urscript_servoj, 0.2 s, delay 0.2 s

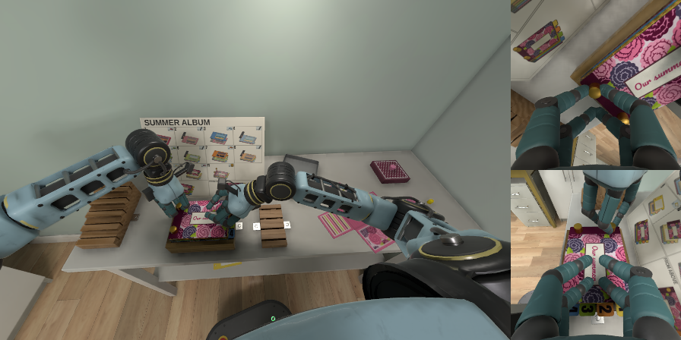R joints 25 45 -46 129 61 -56 77, 397 -7 101, 25 73 -63, 95 -32 1, 8, tips 18 -12 131, 19 12 131, -19 11 131, -19 -11 131. L joints 77 30 -83 96 -101 97 -83, 457 101 88, -5 8 -100, -85 -53 0, 10, tips 20 11 130, 19 -16 130, -19 -4 131, -19 5 131. Torso joints 668. Base. Head -20 49. Camera 123 -28 566, 62 -23 -75, -34 -94 0
servoj([0.4365, 0.7847, -0.8022, 2.2430, 1.0611, -0.9749, 1.3514]) # right
rq_move(237) # right
set_thumb([0.018, -0.012, 0.131]) # right
set_index([0.019, 0.012, 0.131]) # right
set_middle([-0.019, 0.011, 0.131]) # right
set_ring([-0.019, -0.011, 0.131]) # right
servoj([1.3417, 0.5236, -1.4438, 1.6796, -1.7575, 1.6960, -1.4431]) # left
rq_move(231) # left
set_thumb([0.020, 0.011, 0.130]) # left
set_index([0.019, -0.016, 0.130]) # left
set_middle([-0.019, -0.004, 0.131]) # left
set_ring([-0.019, 0.005, 0.131]) # left
set_torso([0.668])
set_base([0.000, 0.000, 0.0000])
set_head([-0.3500, 0.8496])

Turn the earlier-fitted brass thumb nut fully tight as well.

servoj([0.4319, 0.7793, -0.8101, 2.2333, 1.0534, -0.9720, 1.3486]) # right
rq_move(238) # right
set_middle([-0.019, 0.016, 0.132]) # right
set_ring([-0.019, -0.018, 0.134]) # right
servoj([1.3409, 0.5291, -1.4464, 1.6798, -1.7601, 1.6915, -1.4752]) # left
rq_move(255) # left
set_thumb([0.019, 0.007, 0.128]) # left
set_index([0.019, -0.008, 0.128]) # left
set_middle([-0.019, 0.001, 0.128]) # left
set_ring([-0.019, -0.001, 0.128]) # left
